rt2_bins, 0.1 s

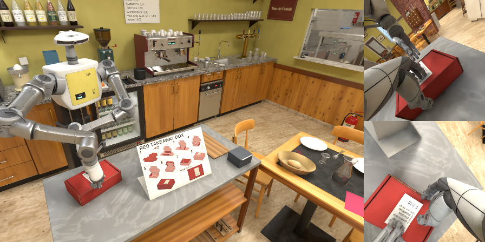R 576 -335 928, -68 10 -73, 72 -10 -68, 51, tips 14 21 134, 26 82 136, 7 95 137, -11 81 131. L 437 -288 884, 15 -6 -99, -93 34 -16, 65, tips 12 -11 134, 25 -91 135, 7 -92 135, -12 -92 131. Base. Camera 1375 -784 1723, -45 75 -49, 85 53 3

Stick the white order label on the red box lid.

0 119 115 137 128 122 132 146 128 128 128 128 128 128 128 125 128 128 128 128 127 128 128 128 128 128 131 128 128 128 128 128 128 128 128 128 128 128 128 128 128 128
